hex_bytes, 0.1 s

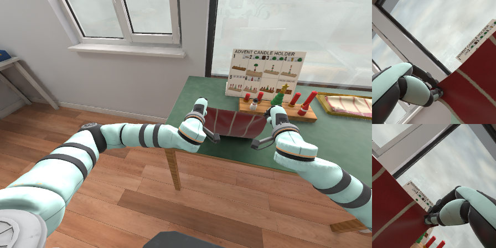R 285 356 372, 17 69 70, 16 -72 67, 0, tips 12 36 105, 18 41 105, 4 43 106. L 56 357 426, 17 70 70, -16 72 -68, 0, tips 17 -39 102, 19 -47 106, 4 -38 101. Base. Head 15 38. Camera 588, -3 72 69, 100 4 0

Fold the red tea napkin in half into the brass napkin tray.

7D08877A883A8087F7FFF8008008008008008008008008008357817997D57F67FBFFB800800800800800800800800800800800800800800
